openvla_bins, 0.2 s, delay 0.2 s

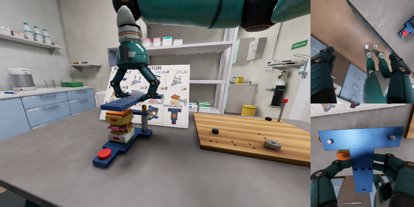R -59 -10 301, 2 97 24, 96 5 -27, 43, tips 0 -30 129, 12 30 131, -12 30 131. L -326 -43 71, 0 97 25, 91 -10 40, 126, tips 0 75 145, 12 -74 147, -12 -74 147. Base. Head -24 14. Camera 208, 0 -97 -25

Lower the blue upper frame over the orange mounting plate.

116 129 132 129 128 128 57 128 128 128 128 128 128 128 128 128 128 128 128 128 128 128 255 128 128 128 128 128 128 128 128 128 128 128 128 128 128
